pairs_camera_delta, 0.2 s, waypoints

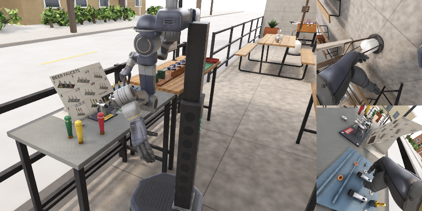R -258 -175 1859, -6 93 36, -51 28 -81, 15, tips 15 26 124, 15 68 126, 6 43 74, -10 40 66, -21 39 59. L -25 168 934, 67 55 51, 22 -80 56, 96, tips 15 12 123, 21 -106 124, 4 -106 125, -13 -107 122, -28 -104 102. Base. Camera 682, 3 -91 -42

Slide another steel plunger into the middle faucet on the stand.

R: position x=-4 y=+9 z=+1 grip=-1 thumb thumb_x=+0 thumb_y=+0 thumb_z=+0 index index_x=-1 index_y=-1 index_z=+0 middle middle_x=+0 middle_y=-1 middle_z=-1 ring ring_x=+0 ring_y=+0 ring_z=+0 little little_x=+0 little_y=+0 little_z=+0 | L: position x=+0 y=+0 z=+0 | base forward=+0 left=+0 turn_left=+0.0
